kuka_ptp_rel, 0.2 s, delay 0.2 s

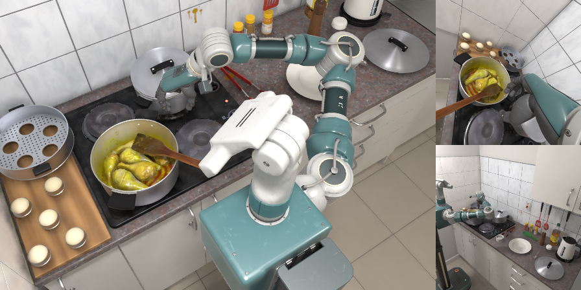R joints 102 47 -81 116 95 -67 17, 470 -23 271, 0 0 -100, 58 82 0, 40, tips 15 19 125, 24 74 125, 6 74 125, -10 40 66, -22 39 60. Torso joints 764. Base. Camera -182 248 1084, 49 -30 -82, -52 -85 -1

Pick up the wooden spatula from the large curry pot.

PTP_REL {A1 -6.40, A2 4.91, A3 2.80, A4 0.26, A5 6.26, A6 6.45, A7 -9.67}
GRIP(40.0)
